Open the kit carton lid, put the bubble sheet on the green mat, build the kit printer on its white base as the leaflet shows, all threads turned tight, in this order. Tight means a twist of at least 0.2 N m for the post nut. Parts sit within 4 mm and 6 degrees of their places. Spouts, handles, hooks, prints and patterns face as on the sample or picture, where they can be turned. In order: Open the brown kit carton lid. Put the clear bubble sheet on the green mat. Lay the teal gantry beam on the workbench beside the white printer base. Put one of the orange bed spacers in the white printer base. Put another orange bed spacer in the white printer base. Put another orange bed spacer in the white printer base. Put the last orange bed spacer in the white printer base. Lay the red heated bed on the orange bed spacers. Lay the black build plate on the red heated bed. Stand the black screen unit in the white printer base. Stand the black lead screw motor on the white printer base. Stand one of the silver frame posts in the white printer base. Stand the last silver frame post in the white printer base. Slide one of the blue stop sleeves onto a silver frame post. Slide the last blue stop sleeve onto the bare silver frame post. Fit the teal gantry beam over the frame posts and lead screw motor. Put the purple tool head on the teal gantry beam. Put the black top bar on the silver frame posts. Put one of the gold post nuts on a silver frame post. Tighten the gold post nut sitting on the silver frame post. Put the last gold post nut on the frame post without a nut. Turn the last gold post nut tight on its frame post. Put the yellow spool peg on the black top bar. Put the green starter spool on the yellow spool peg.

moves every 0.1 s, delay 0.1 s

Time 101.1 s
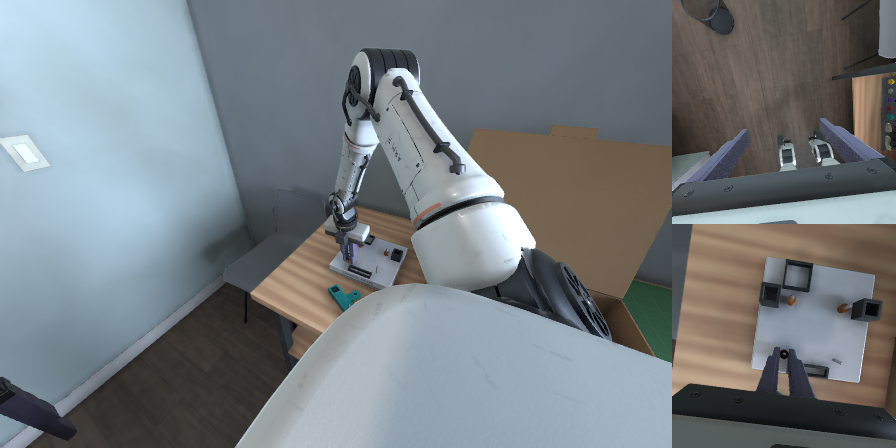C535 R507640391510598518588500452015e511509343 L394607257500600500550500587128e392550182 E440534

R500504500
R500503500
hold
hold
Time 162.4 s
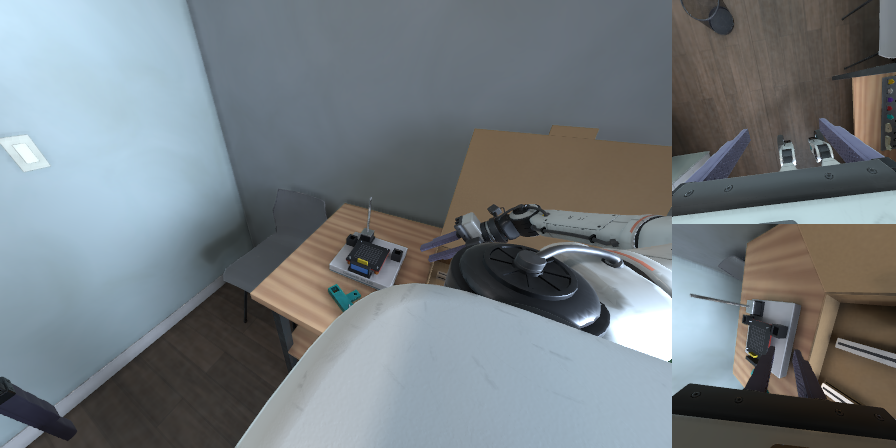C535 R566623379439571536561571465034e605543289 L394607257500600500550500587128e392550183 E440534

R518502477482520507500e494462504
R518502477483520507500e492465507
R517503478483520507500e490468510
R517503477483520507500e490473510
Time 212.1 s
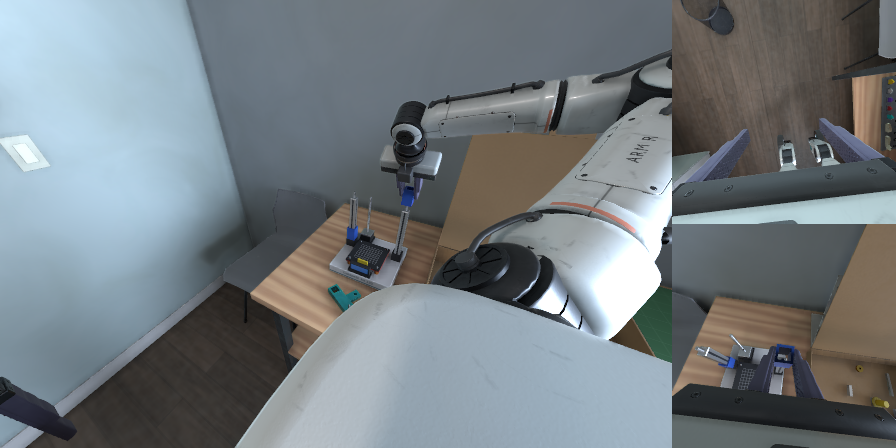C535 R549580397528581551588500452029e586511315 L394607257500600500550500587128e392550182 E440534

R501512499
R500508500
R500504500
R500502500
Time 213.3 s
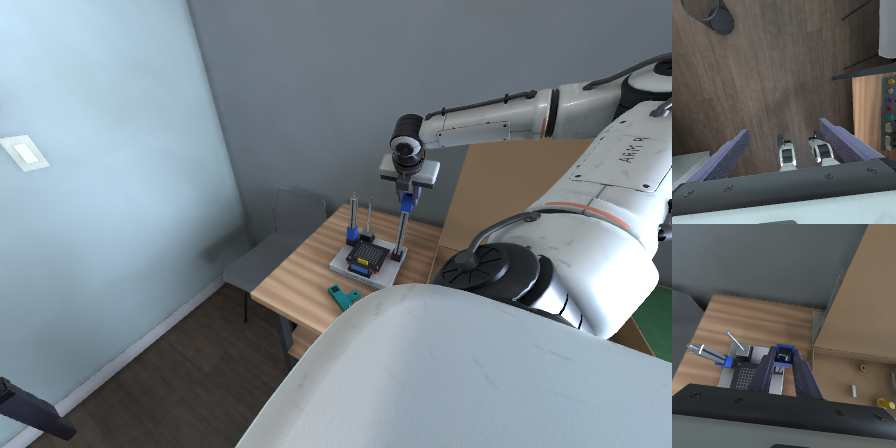C535 R550585397528581551587500452029e586512316 L394607257500600500550500587128e392550182 E440534

R500506500
R499505500
R499503500
hold
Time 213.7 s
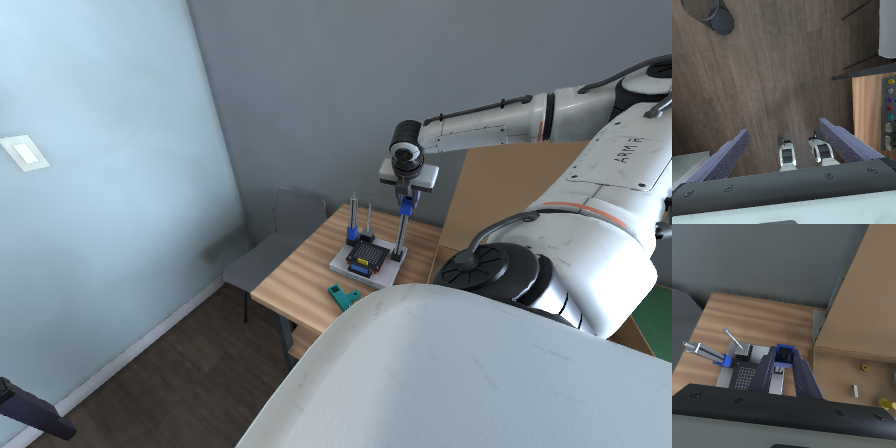C535 R549588397528581551588500452029e586512317 L394607257500600500550500587128e392550182 E440534

hold
R500502500
R501505500
R501510499
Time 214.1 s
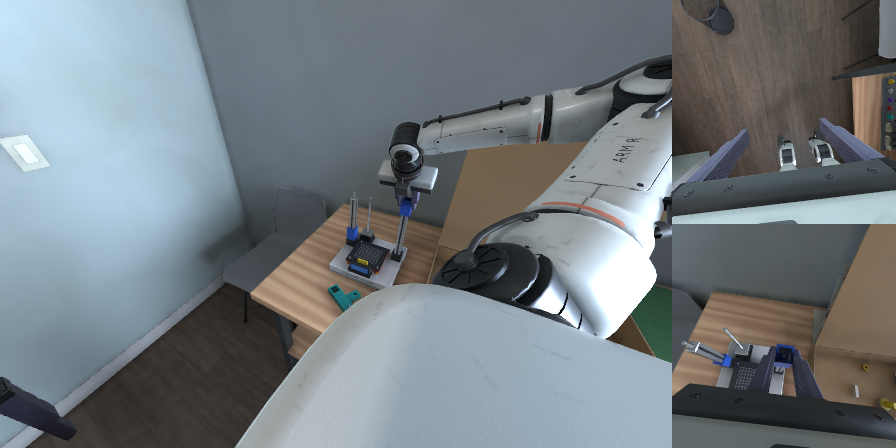C535 R549589397528581551588500452029e586512317 L394607257500600500550500587128e392550182 E440534

R501515499
R500522500
R500527500
R500529500
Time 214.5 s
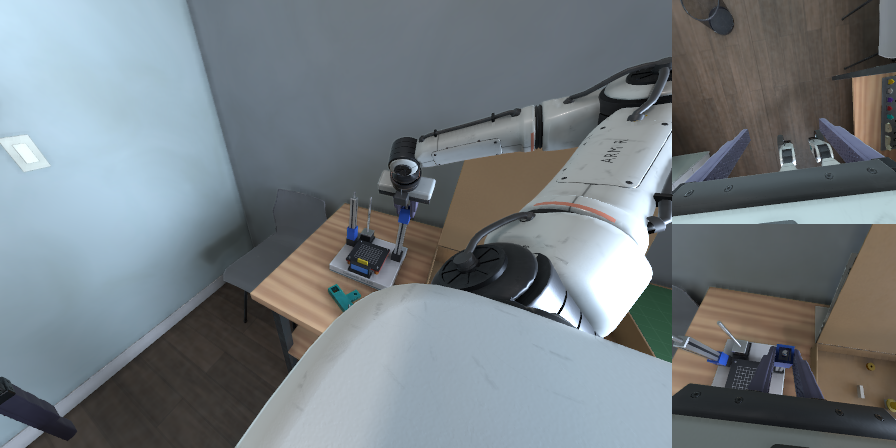C535 R550599397528581551588500452029e585514320 L394607257500600500550500587128e392550182 E440534

R500529500e497511510
R500529500
R500528500
R500528500
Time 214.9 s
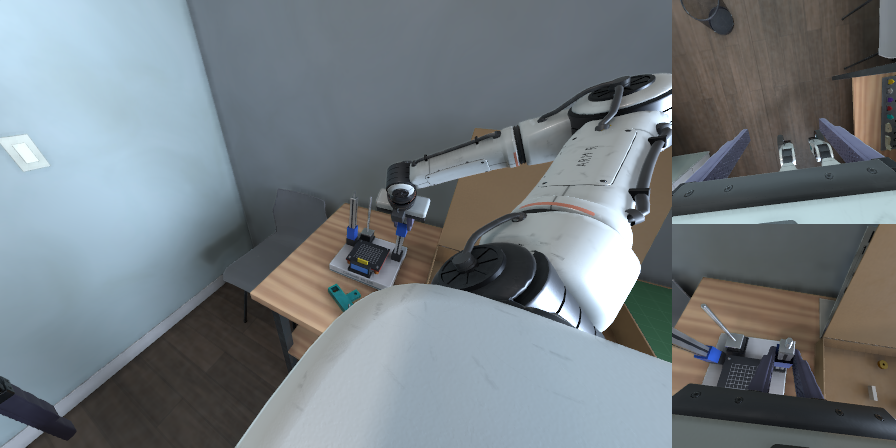C535 R550610397529581551587500452029e583517324 L394606257500600500550500587128e392550182 E440534

R500529500
R500528499
R500526499
R500520500
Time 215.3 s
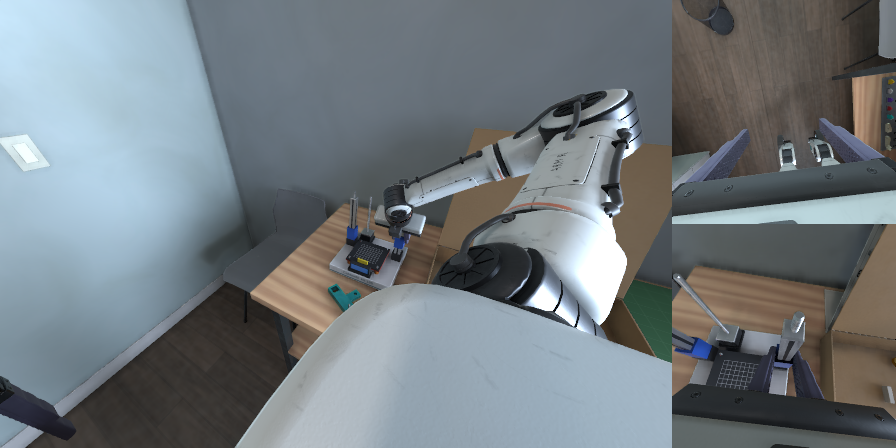C535 R550622397529581551587500452029e581522329 L394606257500600500550500587128e392550182 E440534

R500515500
R500510499
R500506499
hold
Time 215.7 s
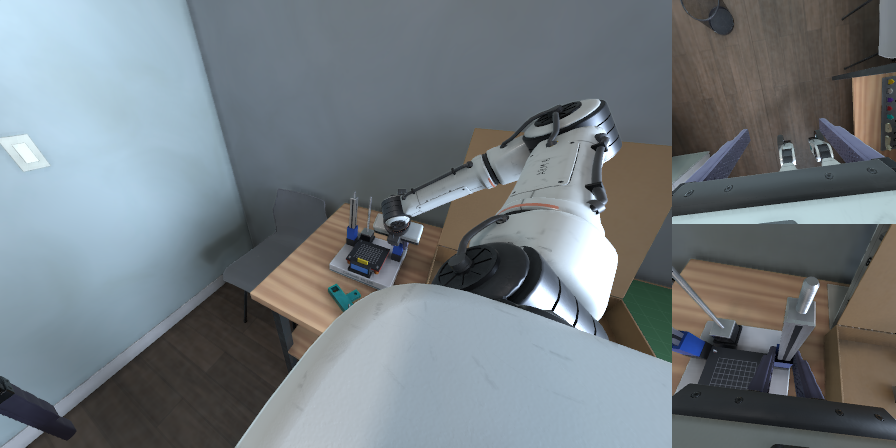C535 R550628397529581551587500452029e579525332 L394606257500600500550500587128e392550183 E440534

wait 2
R500502500
R500501500500500500510
R500500500500500500509
hold
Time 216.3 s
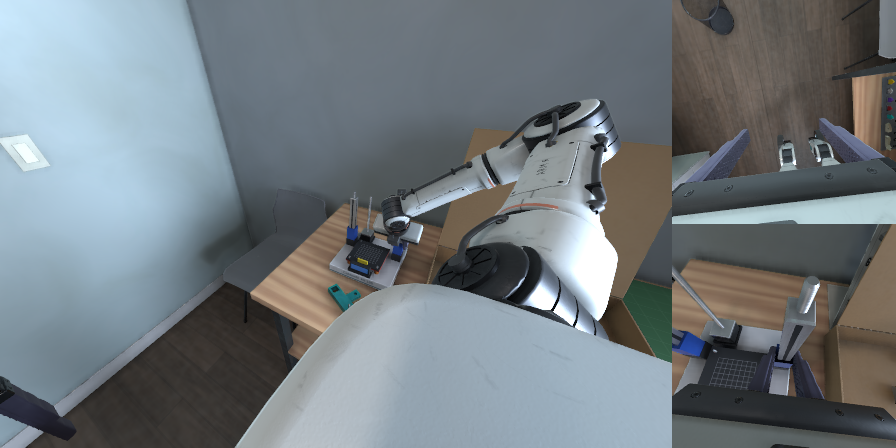C535 R550628397529581551587499452029e579525332 L394606257500600500550500587128e392550183 E440534

hold
hold
R500500500
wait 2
R497495493
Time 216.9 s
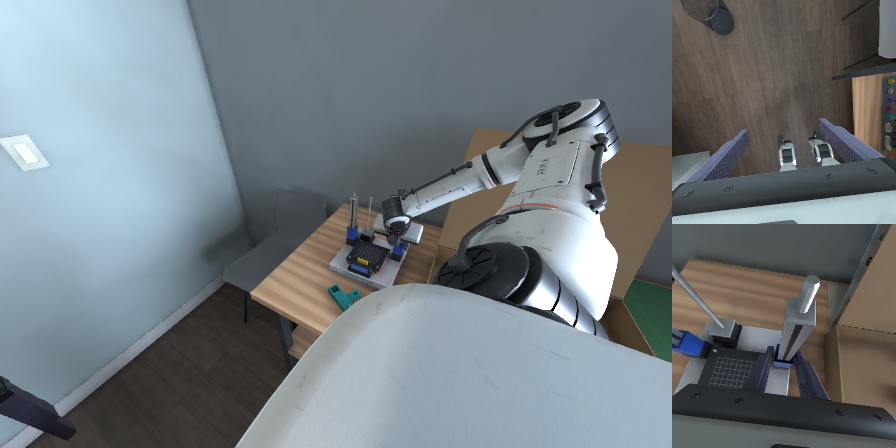C535 R550628397529581551587500452038e579525332 L394606257500600500550500587128e392550183 E440534

R492491486
R485489478498497500500e504496495
R480490472496493500509e506496493
R480496473494490500500
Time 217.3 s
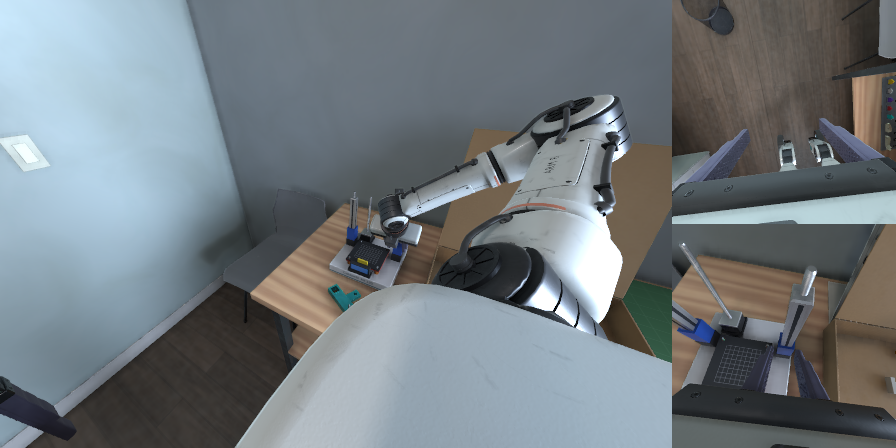C535 R545625390527582551589499455038e580523330 L394606257500600500550500587128e392550182 E440534

R481502477492488500500
R481506480491488500500
R482506482492488500500
R486505486493490500500
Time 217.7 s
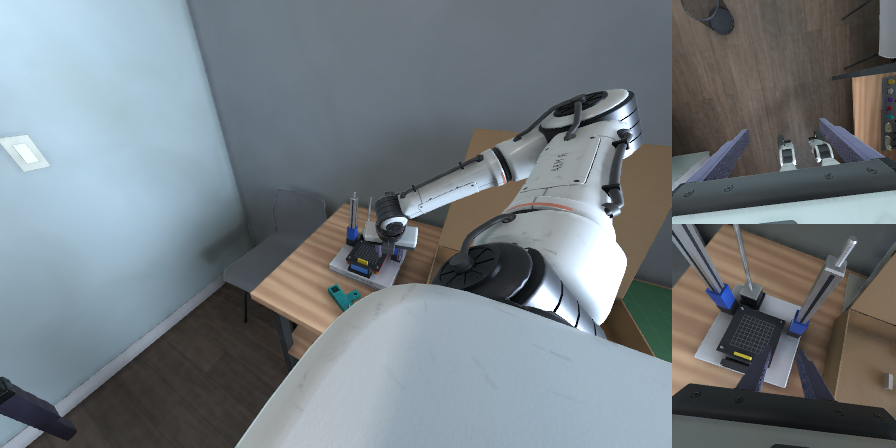C535 R536625380518587545596494472047e581522329 L394607257500600500550500587128e392550182 E440534

R490504490495493500500
R495503495497496500500
hold
hold
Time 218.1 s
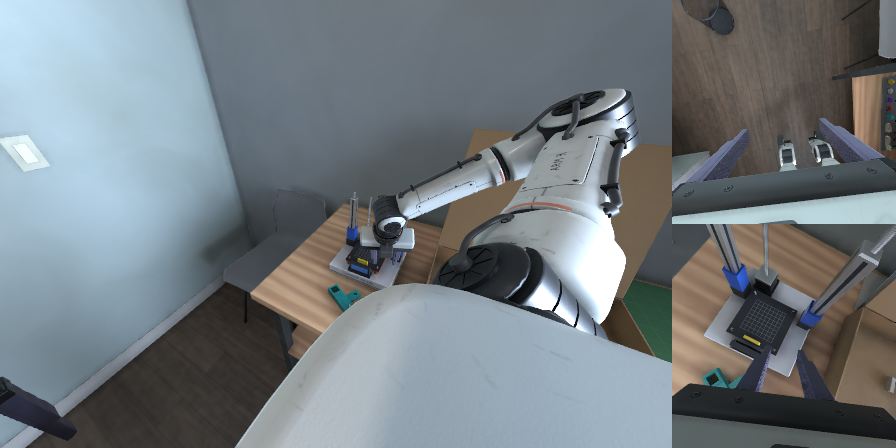C535 R533627376515590541598493481047e580521329 L394607257500600500550500587128e392550182 E440534

hold
R500499500501500500500
R498498503502500501500
R495497508504501503500
R492494514506501505500e498496500
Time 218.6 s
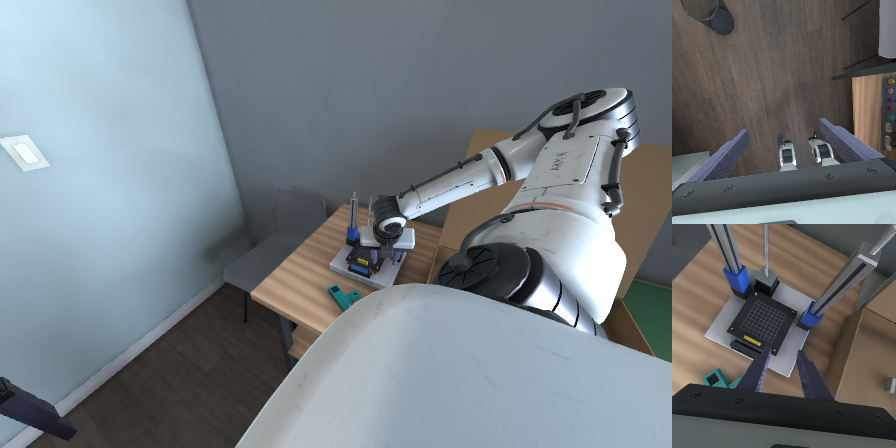C535 R532626377514589543598494481047e580521329 L394607257500600500550500587128e392550182 E440534

R488491517508500508500e495490499
R484488520510499510500e495487498
R477485520511498512500e493486499
R472482519510497514500e492484499
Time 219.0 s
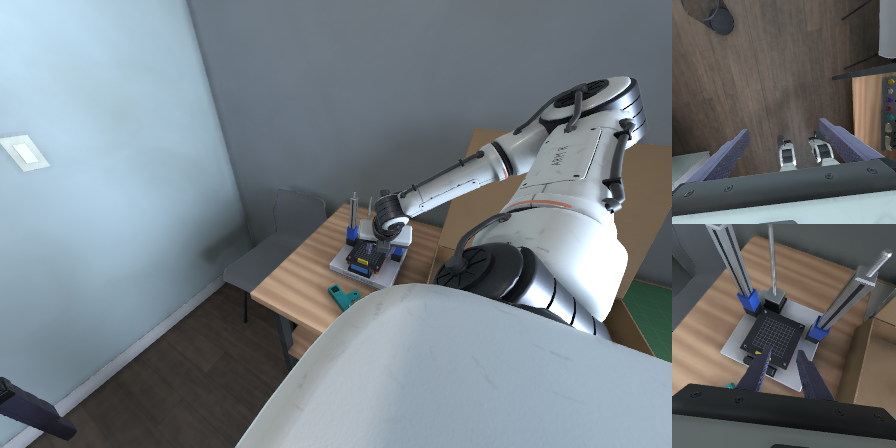C535 R526622385502584554598509481047e578516329 L394607257500600500550500587128e392550182 E440534

R467481516509494515500e490483499
R464480513508491514500e487482500
R462480508507488512500e485481500
R460482501505486510500e482481501
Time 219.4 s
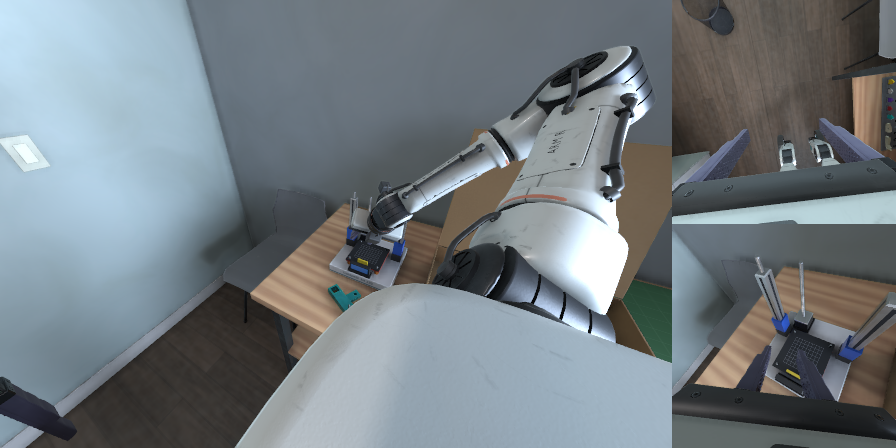C535 R511613392479574564595532494047e572508329 L394607257500600500550500587128e392550182 E440534

R459488492501484508500e479482502
R460495483497482506500e477483503
R464503473493481503500e475484504
R470511464490481499500e473486505
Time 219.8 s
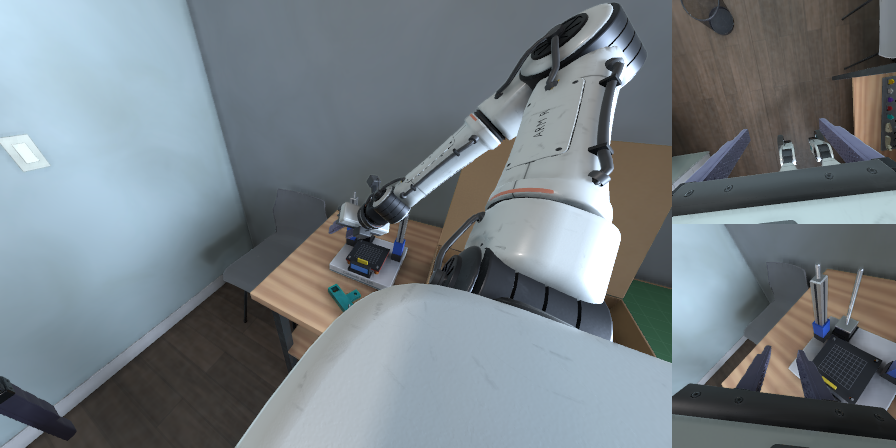C535 R495609388458571557590541515047e565502330 L394606257500600500550500587128e392550183 E440534

R478518458488482495500e472489506
R489524456487483491500e471491506
R500527456486484488500e470493506
R509528458487486485500
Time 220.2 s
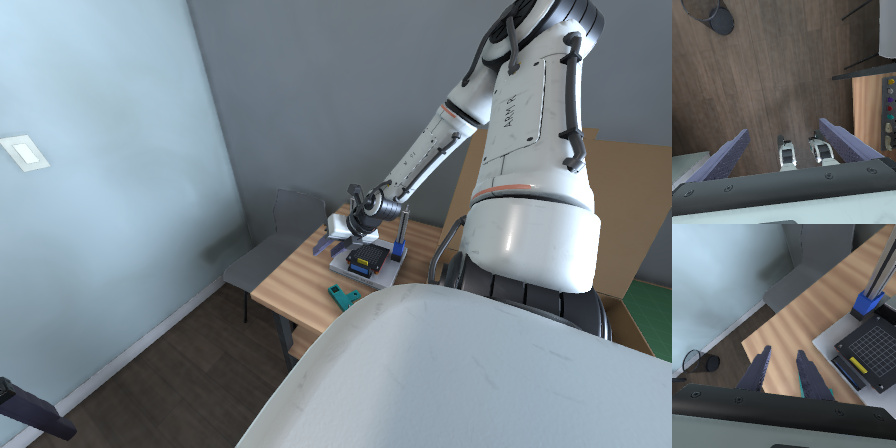C535 R485617371452582531586539532047e551496332 L394607257500600500550500587128e392550183 E440534

R517526463489488483500
R522524468490490483500e475501505
R524521475492491483500e478503505
R525517482495493483500e479503505
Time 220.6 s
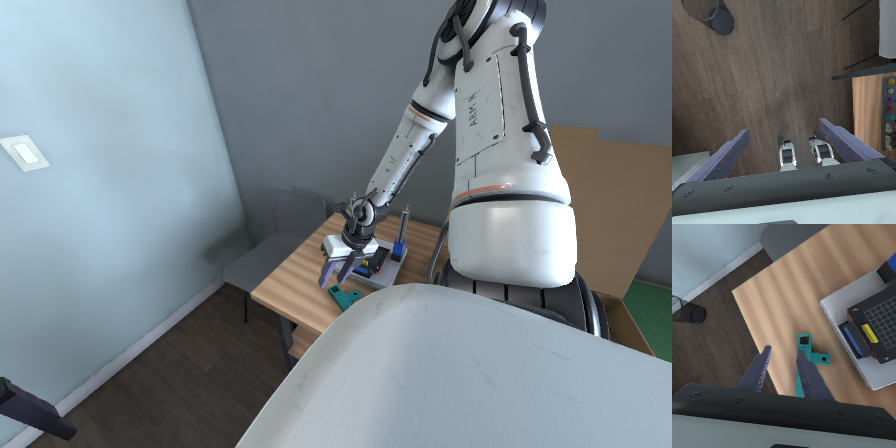C535 R492629354470595508587524543047e538495335 L394607257500600500550500587128e392550183 E440534

R523513487497494485500e481503504
R520510491498495488500e484503503
R516508494499496490500e488504503
R512505497500497493500e491503502
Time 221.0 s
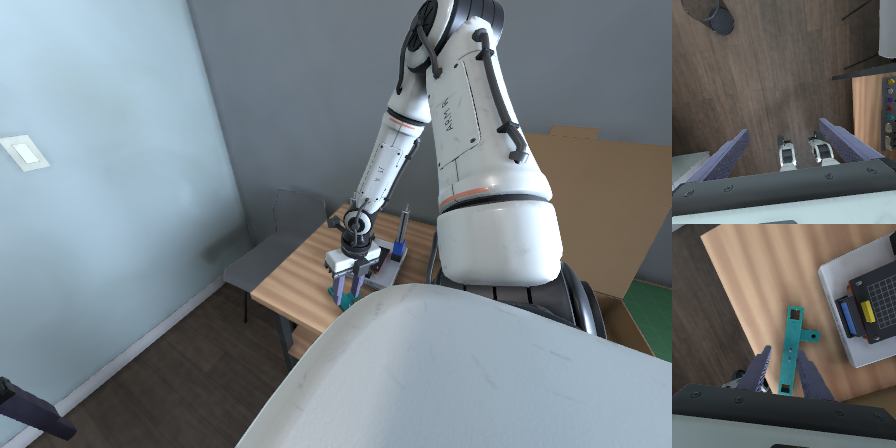C535 R503635347494600500586505551047e528497337 L394607257500600500550500587128e392550183 E440534

R507503498500499496500e495501501
Re498501500
hold
hold
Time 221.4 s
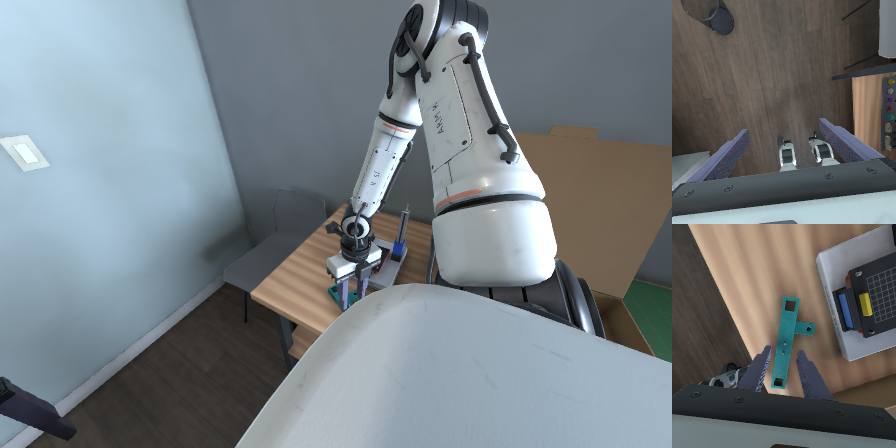C535 R506636346500600500585500553047e526497337 L394607257500600500550500587128e392550182 E440534

R500504500
R500509500e496508506
R500515500e494512509
R500519501e489515510
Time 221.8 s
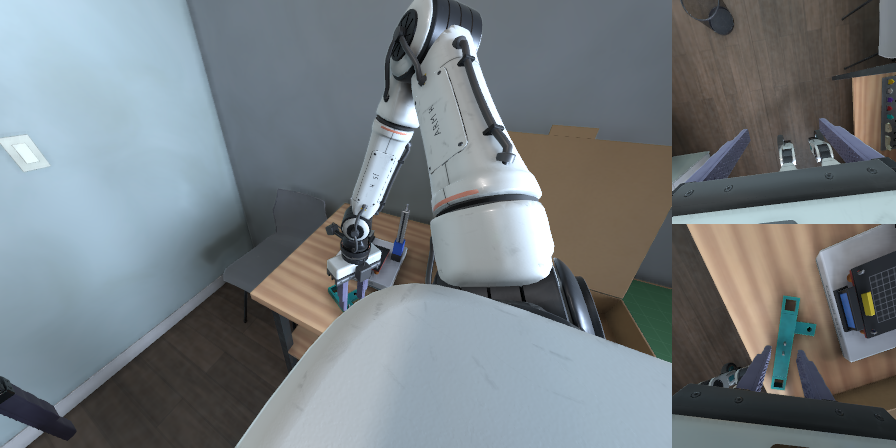C535 R506638346500600500585500553047e525499338 L394606257500600500550500587128e392550183 E440534

R500520501e487516509
R500519500e486516508
R500515500500499500500e487513506
R500511500e490509504
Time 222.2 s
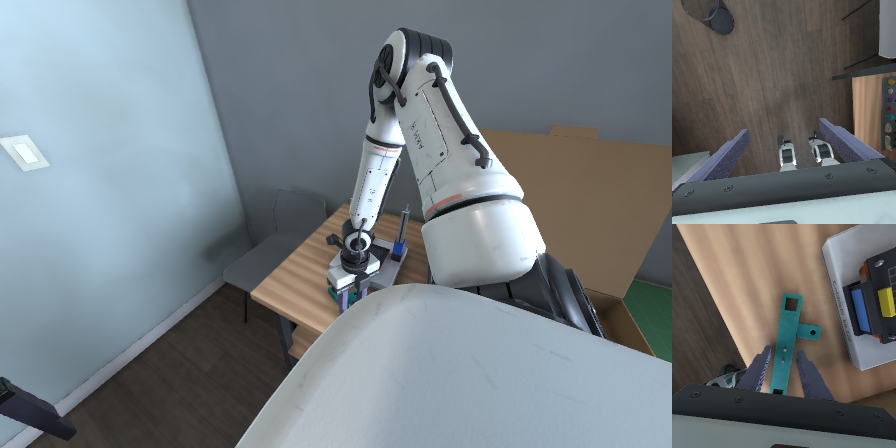C535 R506647346500600500585500553047e520506342 L394607257500600500550500587128e392550182 E440534

R500505500500500500500e495505501
R500501500
hold
R500500500500500500474
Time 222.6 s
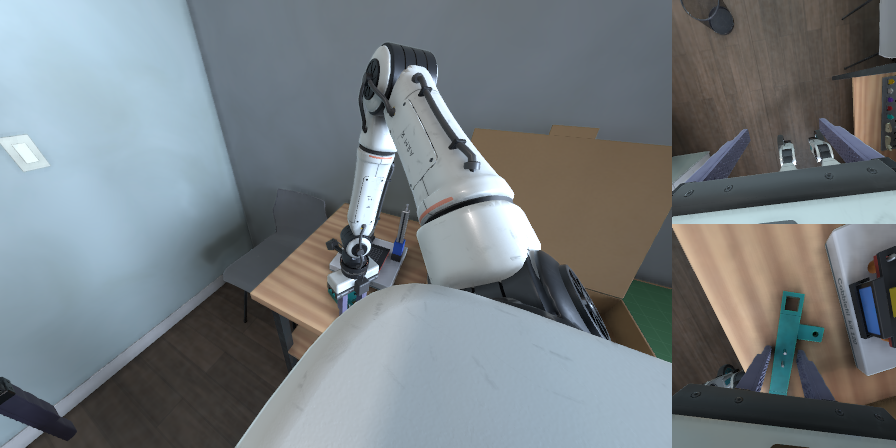C535 R506650346500600500585500553047e517508343 L394606257500600500550500587128e392550182 E440534

hold
hold
hold
hold
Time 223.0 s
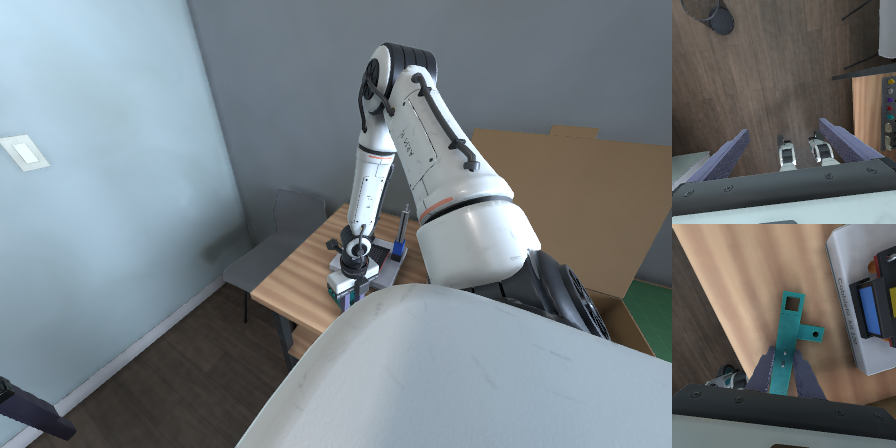C535 R506650346500600500585500553033e517508343 L394606257500600500550500587128e392550182 E440534

hold
R500497501
R500492501e518495500
R501480501500499500500e534488497
R501468503500497500500e543480490
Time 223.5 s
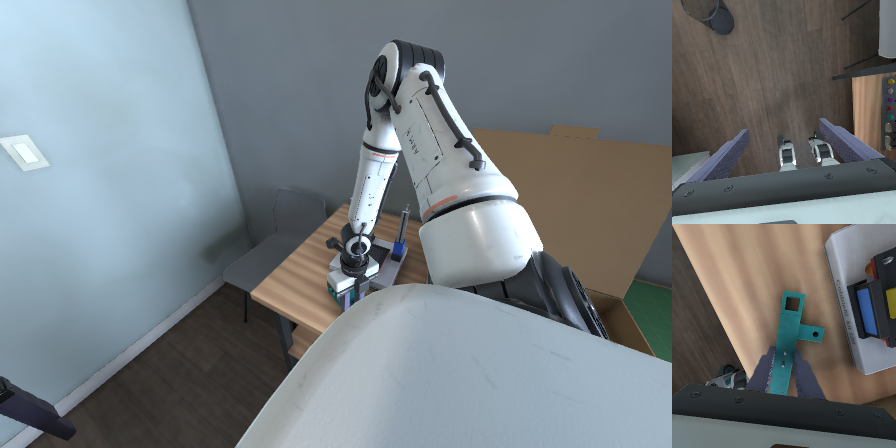C535 R506648346500600500585500553032e521507343 L394606257500600500550500587128e392550182 E440534

R503459507500495500500e548478484
R505454512500493499500e549480480
R506454517500492499500
R508456521500492500500
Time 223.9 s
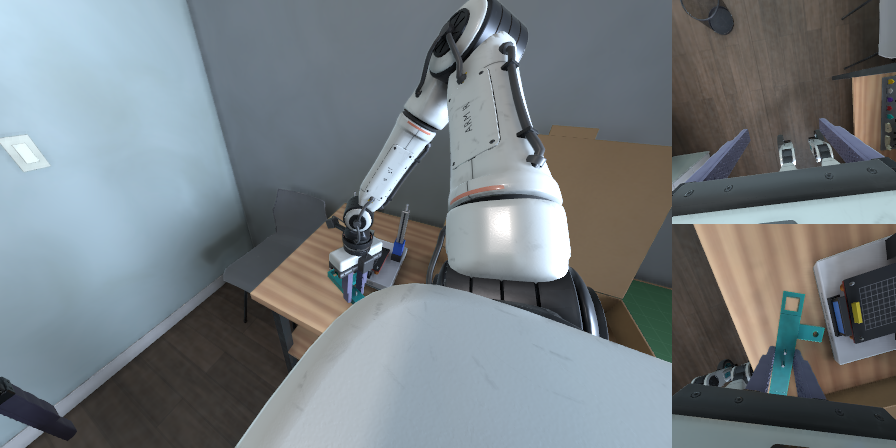C535 R507631350500600500581500559032e542498337 L394607257500600500550500587128e392550182 E440534

R509458525500492500500
R509459528500492499500
R510461530500491499500
R511463531500491500500
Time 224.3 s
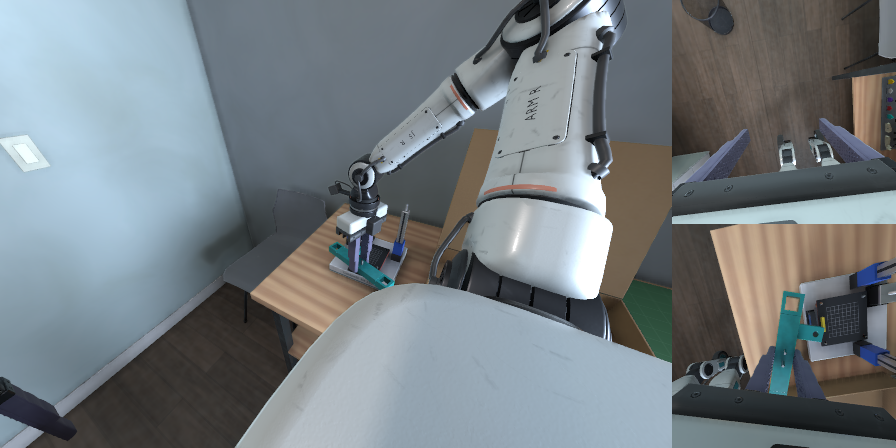C535 R511612360500600500573500568032e557495328 L394607257500600500550500587128e392550182 E440534

R512465533500491500500
R513466534500491499500
R513468535501492499500
R513469537501492500500
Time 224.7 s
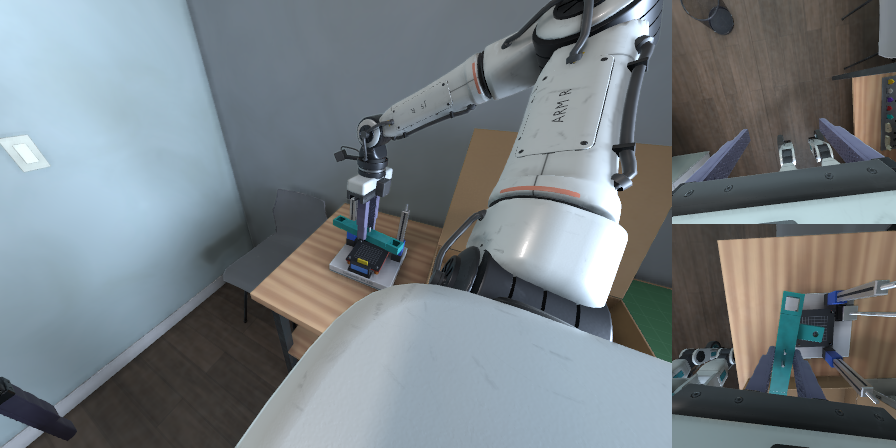C535 R516596375500600499563501578032e563496326 L394607257500600500550500587128e392550182 E440534

R514472539501492500500
R515477540500493500500
R514485537500494499500
R511494531501495499500
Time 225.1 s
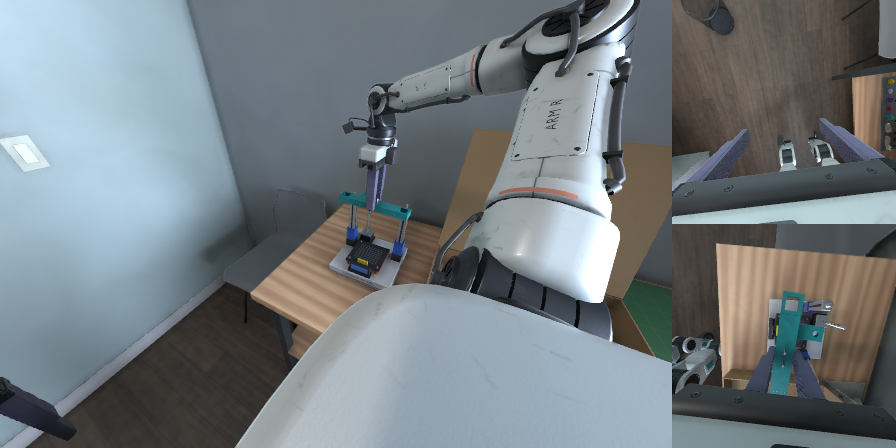C535 R523584391500600499553501585032e563501330 L394607257500600500550500587128e392550182 E440534

R507502519501497500500
R504506509501498500500
R501505503
hold
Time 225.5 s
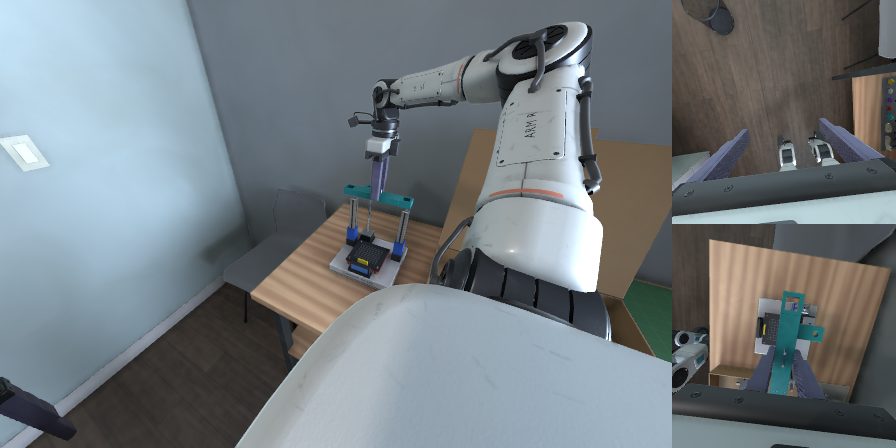C535 R526584400500600499548501588032e561506335 L394607257500600500550500587128e392550182 E440534

hold
hold
R502499503
R504500507
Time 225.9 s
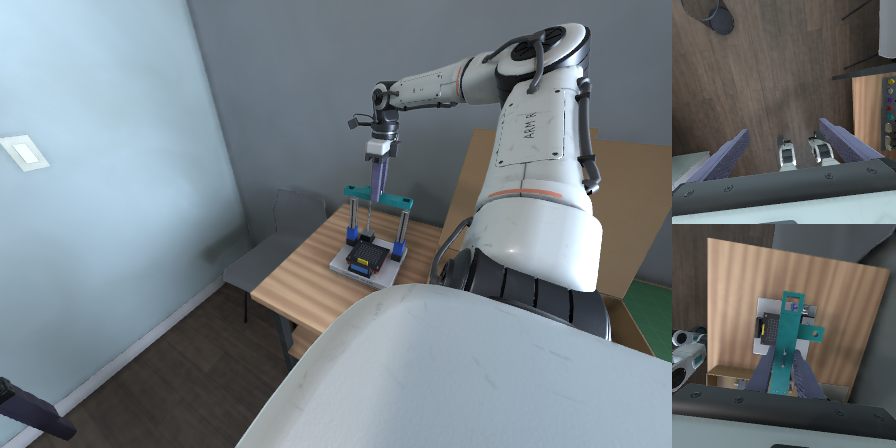C535 R526584401500600500548500588032e561506335 L394607257500600500550500587128e392550182 E440534

R507501511
R508502513
R506508510
R504512506501500499500
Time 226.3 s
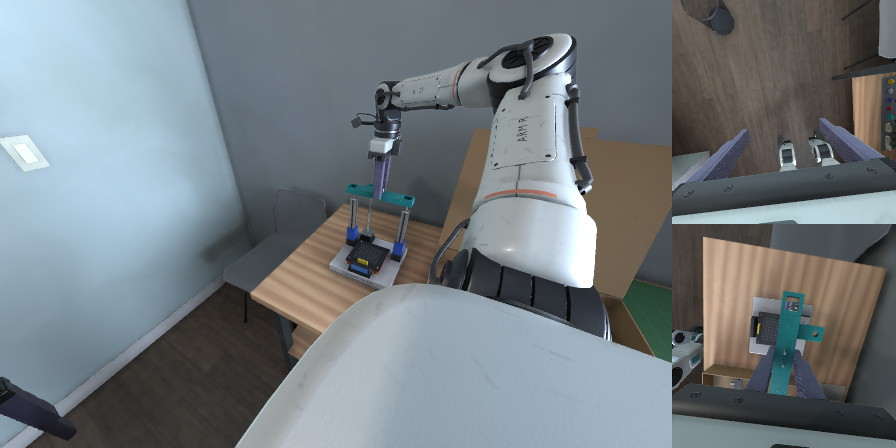C535 R529585406500600500548500588032e559509338 L394607257500600500550500587128e392550182 E440534

R502512502
R500509500
R499505500
hold
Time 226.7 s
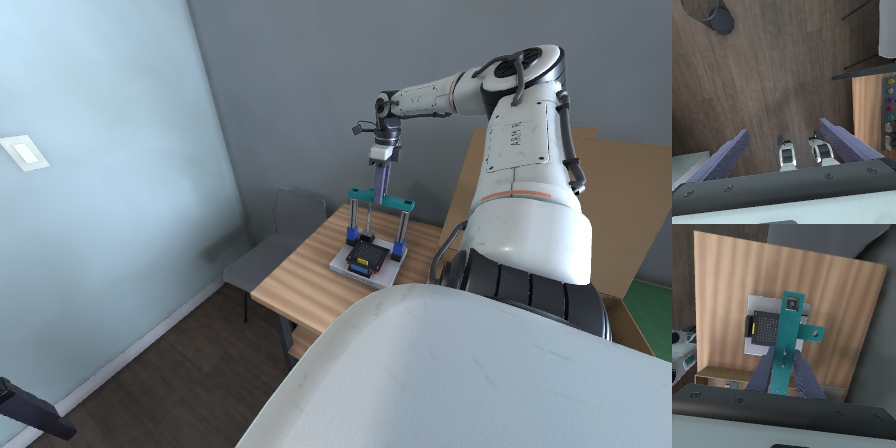C535 R530590407501600500548499588032e559510338 L394607257500600500550500587128e392550182 E440534

hold
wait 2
R501500500
R501502500
R500504500
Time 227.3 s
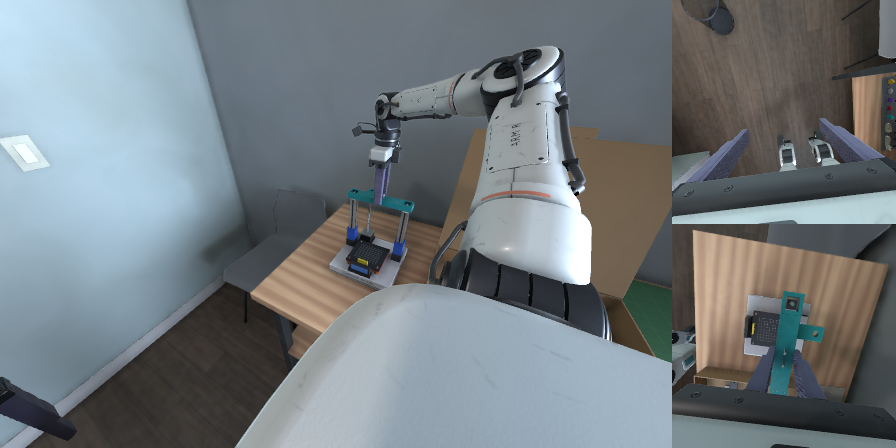C535 R530590407501600500548499588032e560511339 L394607257500600500550500587128e392550182 E440534

R500505500
R500505500
R500505500
R500504500
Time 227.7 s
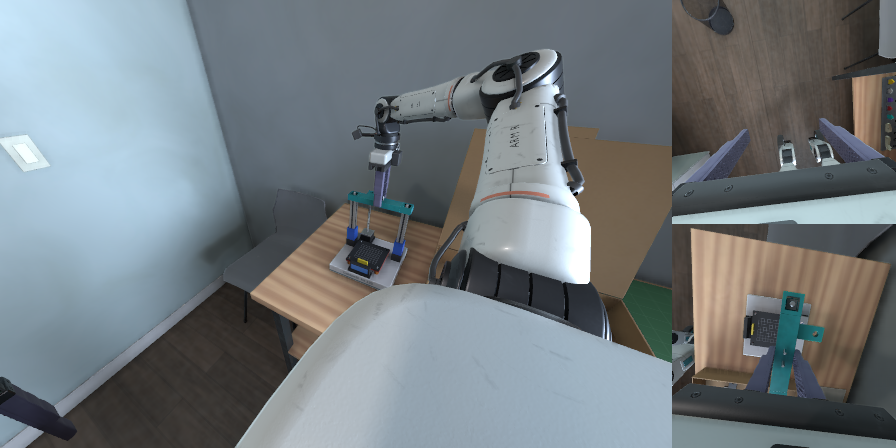C535 R530593407501600500548499588032e560512339 L394607257500600500550500587128e392550182 E440534

hold
hold
hold
R500502500
R500505500
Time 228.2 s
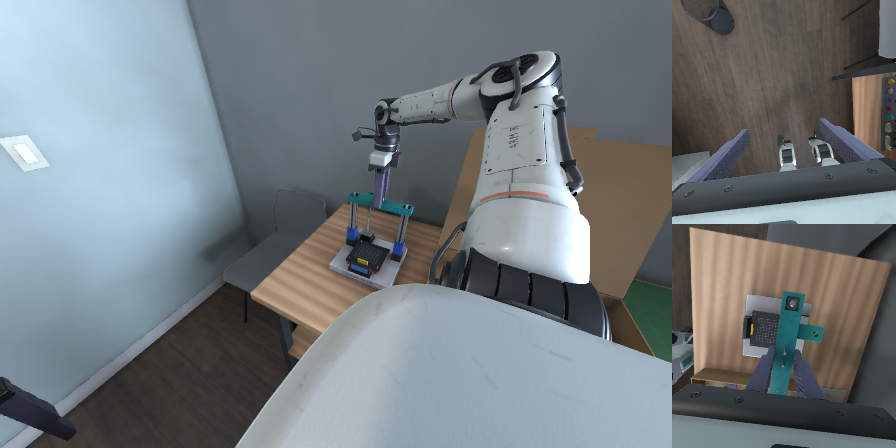C535 R530593407501600500548499588032e560512339 L394607257500600500550500587128e392550182 E440534

R500511500
R500517500
R500523500
R500527500
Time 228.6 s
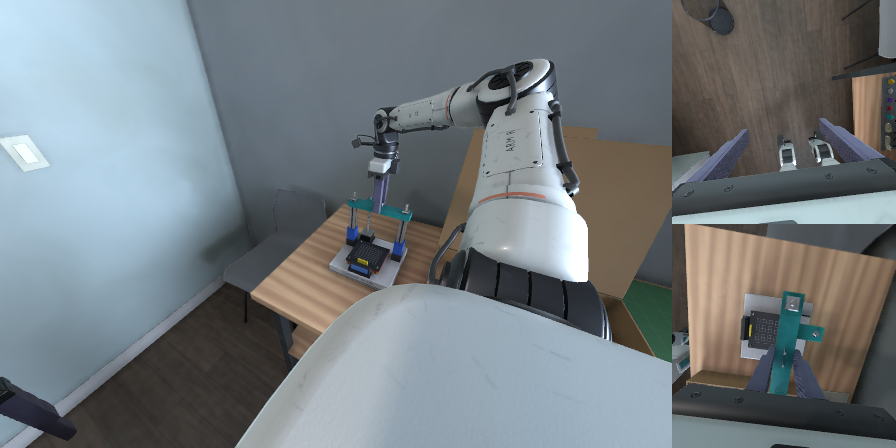C535 R530599407501600500548499588032e560514340 L394607257500600500550500587128e392550182 E440534

R500528500
R500528501e498511505
R500528500e498512506
R500526500e499512505
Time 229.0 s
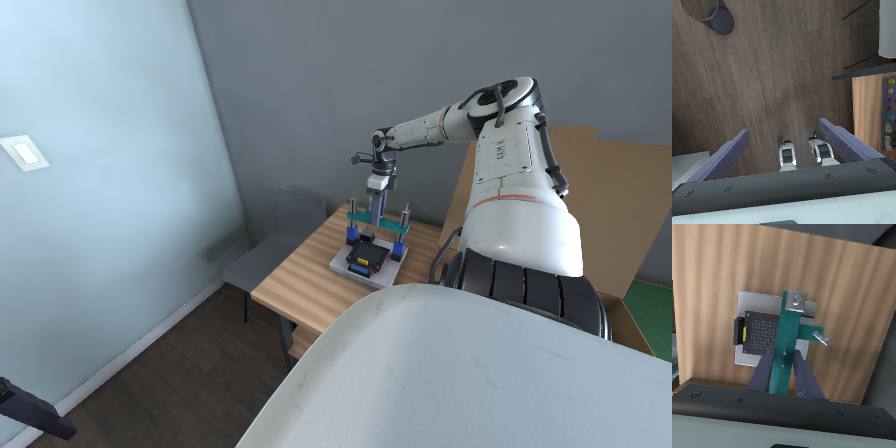C535 R530612407501600500548499588032e560519342 L394606257500600500550500587128e392550182 E440534

R500520500500500501500
R500514500
R500509500
R500506500
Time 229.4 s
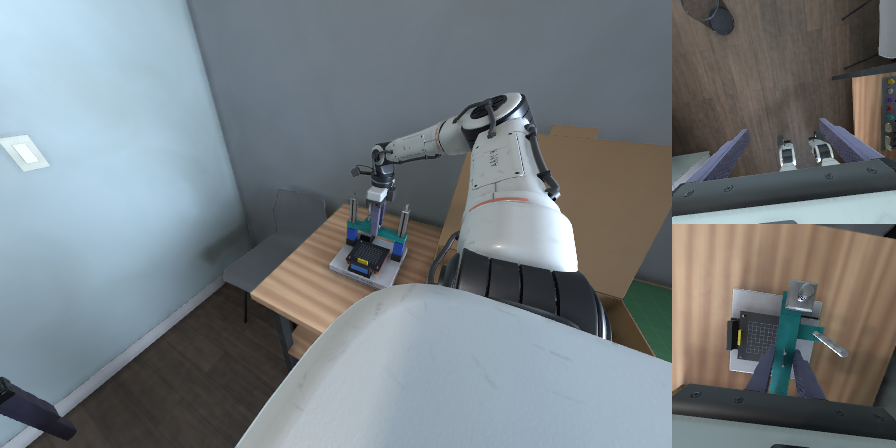C535 R530621407500600500548500588032e560524344 L394606257500600500550500587128e392550182 E440534

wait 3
R500500500
R500500500500500500510
R500499500500500500509
hold
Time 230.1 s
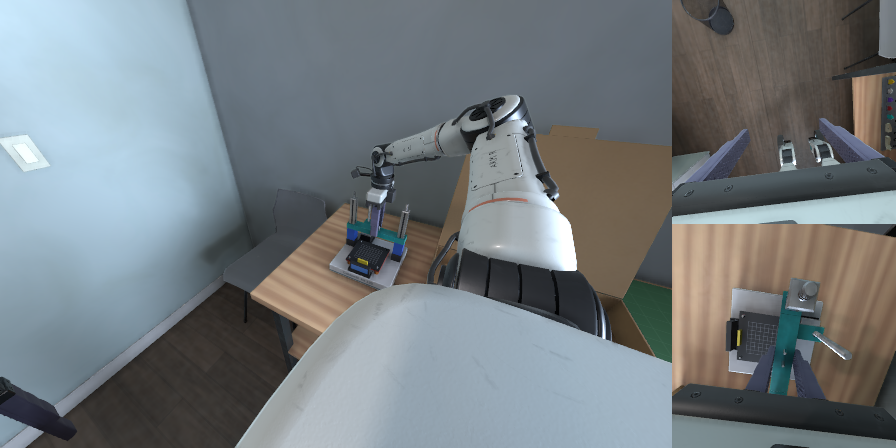C535 R530621407500600500548500588038e560525344 L394607257500600500550500587128e392550182 E440534

hold
R500500500
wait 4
R500497500
R500491500
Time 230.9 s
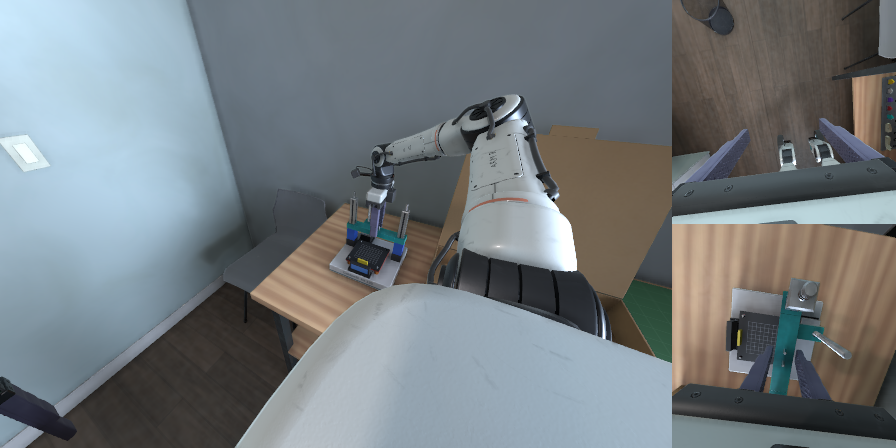C535 R530621407500600500548500588041e560524344 L394607257500600500550500587128e392550182 E440534

R500479500
R502469499500500500515
R513468494
R526475487
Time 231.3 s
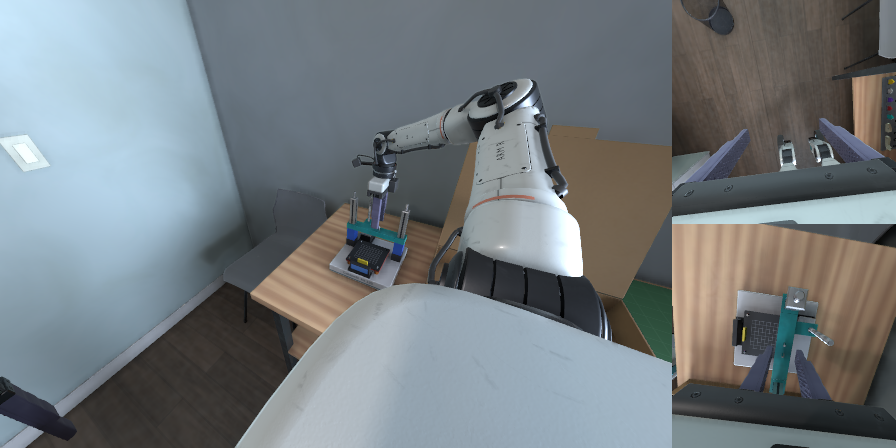C535 R532609406500600500548499588041e561517341 L394607257500600500550500587128e392550182 E440534

R537484480
R543491474
R545495470
R544497468
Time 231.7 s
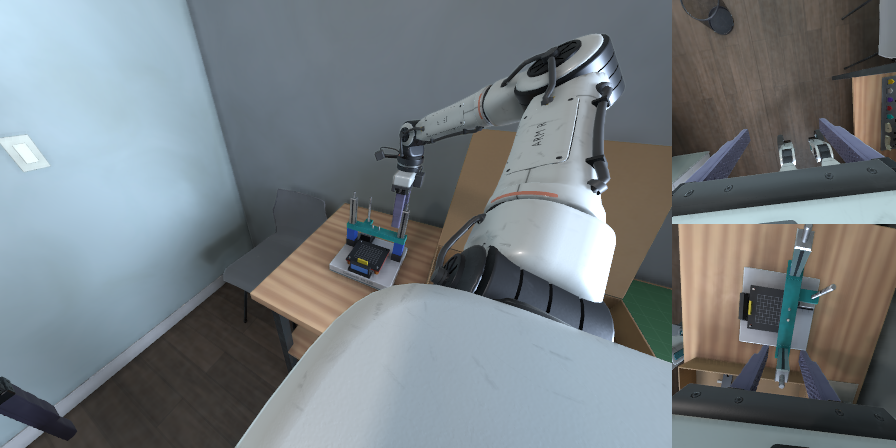C535 R548604397500600501548499588056e568508332 L394607257500600500550500587128e392550182 E440534

R543499467499502499500
R542501466499505500500
R541502464498511500500
R539503462497518500500
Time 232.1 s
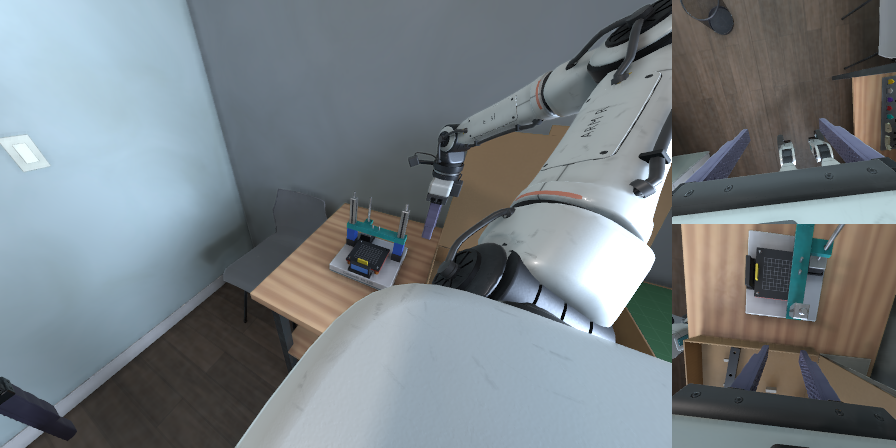C535 R567604381499600500553500585056e577501318 L394607257500600500550500587128e392550182 E440534

R537504461496522500500
R536505460496524501500
R535506460496525500500
R534507459496526500500
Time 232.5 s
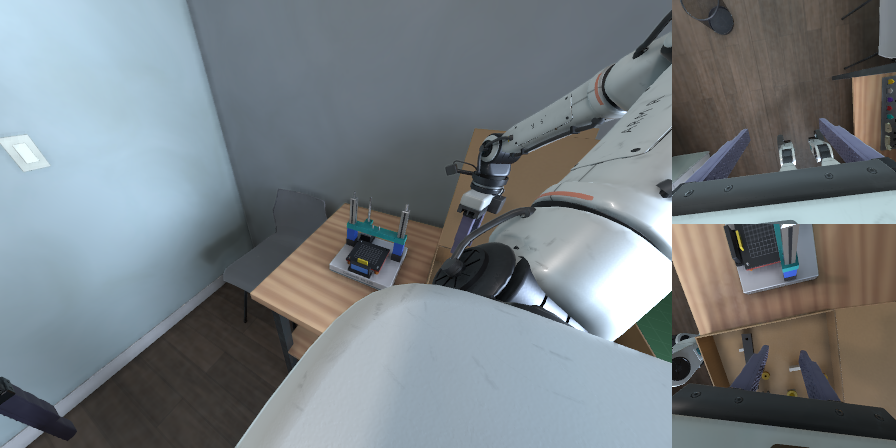C535 R583606364497600496579505562056e581496306 L394607257500600500550500587128e392550182 E440534

R533508458495527500500
R532510457495527499500e496492492
R530512457495526499500e489489501
R529512456495526498500e491493505
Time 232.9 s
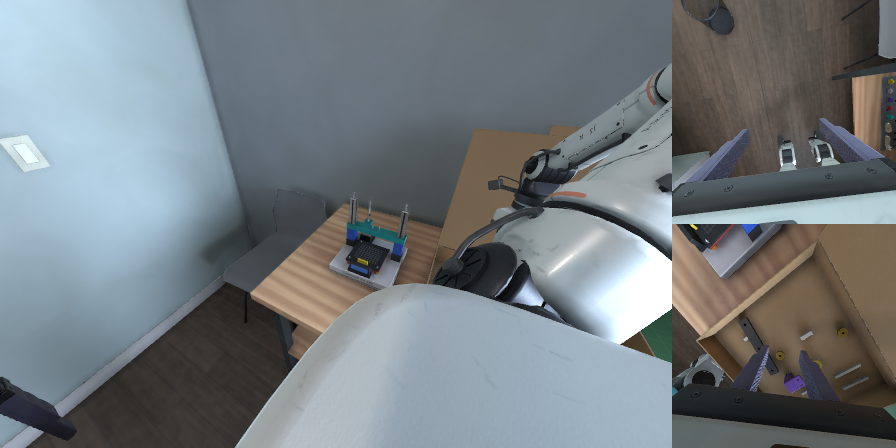C535 R597610345495599491597508524056e582493299 L394606257500600500550500587128e392550183 E440534

R527515456495526498500e493498509
R526518456495526498500e495503515
R524521457494524498500e499509518
R522525459495523497500e507514514
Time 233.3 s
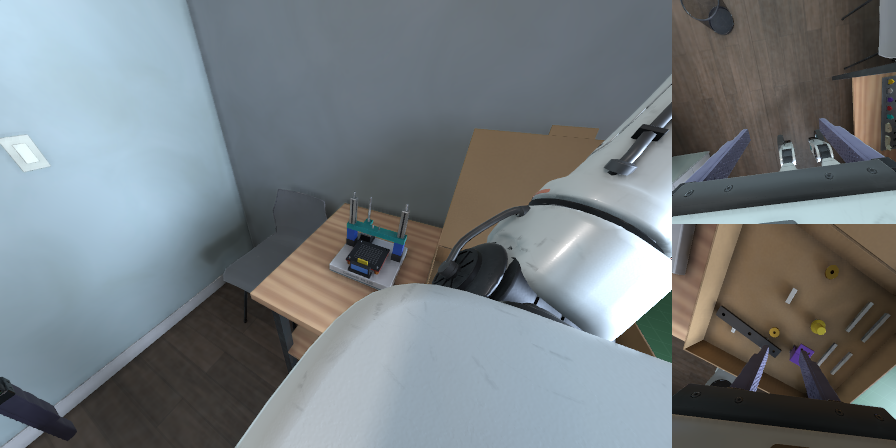C535 R609618325492599486598506483056e579492303 L394607257500600500550500587128e392550182 E440534

R518530466496520497500
R512531474496517498500
R506525485497512498500
R502517494498506498500
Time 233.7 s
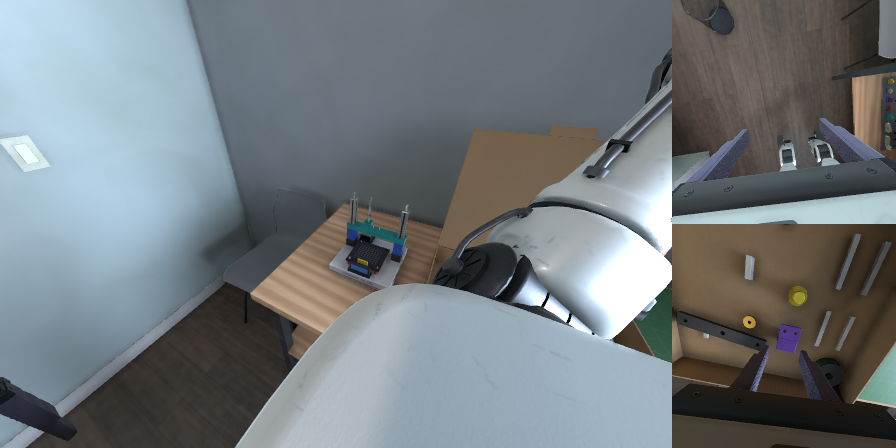C535 R616631311490598483589501455056e584500307 L394607257500600500550500587128e392550182 E440534

R501508499499502499500
hold
hold
R499500500
hold
